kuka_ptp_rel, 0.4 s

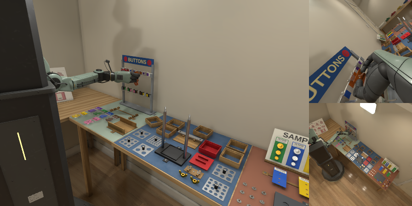R joints 66 18 74 97 50 -9, 207 -714 290, 19 -98 -9, -98 -19 0, 13, tips 22 34 129, 23 79 130, 8 53 89, -14 48 80. Torso joints 737. Base. Camera -827 -32 552, 72 -60 -36, -63 -78 4

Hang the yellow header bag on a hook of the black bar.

PTP_REL {A1 -0.48, A2 -3.23, A3 4.72, A4 1.12, A5 0.66, A6 -1.79}
GRIP(19.6)
SET_thumb({thumb_x 0.0, thumb_y -5.7, thumb_z -0.1})
SET_index({index_x -1.0, index_y 4.8, index_z 0.9})
